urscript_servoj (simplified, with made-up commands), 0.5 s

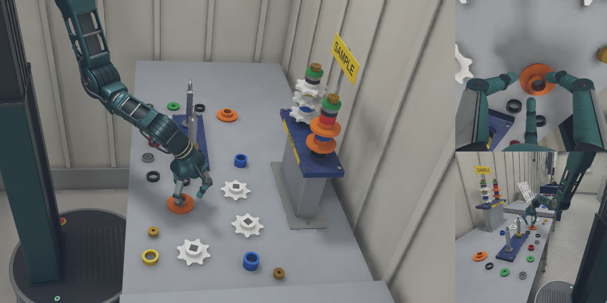R joints 56 14 77 32 -66 124, 359 -325 44, 0 0 -100, -99 13 0, 56, tips 0 -37 152, 32 18 152, -31 18 152. Torso joints 792. Base. Camera 158 -1297 995, 24 75 -62, 97 -24 9
servoj([0.9839, 0.2451, 1.3494, 0.5574, -1.1589, 2.1702])
rq_move(158)
set_thumb([0.000, -0.037, 0.152])
set_index([0.032, 0.018, 0.152])
set_middle([-0.031, 0.018, 0.152])
set_torso([0.792])
set_base([0.000, 0.000, 0.0000])

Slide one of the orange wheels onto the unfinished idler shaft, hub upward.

servoj([0.9845, 0.2524, 1.2772, 0.5742, -1.1043, 2.1307])
rq_move(152)
set_thumb([0.000, -0.042, 0.153])
set_index([0.029, 0.017, 0.152])
set_middle([-0.029, 0.016, 0.152])
set_base([0.000, 0.000, -0.0004])
